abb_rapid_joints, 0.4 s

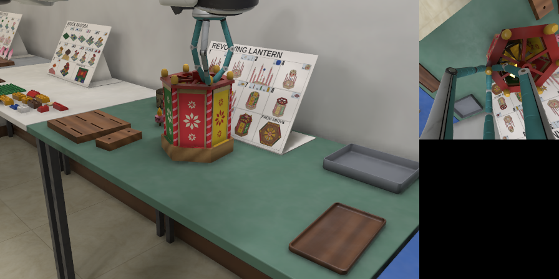R joints 79 80 -67 121 92 -99 33, 463 -429 229, 0 0 -100, 99 13 0, 15, tips 0 -14 199, 12 6 199, -12 6 199. Torso joints 328. Base. Camera -459 -789 448, 87 34 -36, 37 -93 1
MoveAbsJ [79.3,80.3,-67.3,121.3,92.3,-99.3,33.3], vmax, fine, tool0;
g_MoveTo 15.0;
Set_thumb [0.0,-14.3,199.4];
Set_index [12.1,6.4,199.3];
Set_middle [-12.0,6.5,199.0];
Set_torso [327.6];
Set_base [0.0,0.0,0.0];

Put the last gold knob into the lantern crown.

MoveAbsJ [79.0,80.3,-67.4,121.2,92.1,-98.9,33.2], vmax, fine, tool0;
g_MoveTo 0.1;
Set_thumb [0.0,-9.6,198.1];
Set_index [5.7,2.2,197.2];
Set_middle [-6.9,2.7,197.2];
Set_base [0.0,-0.1,0.0];
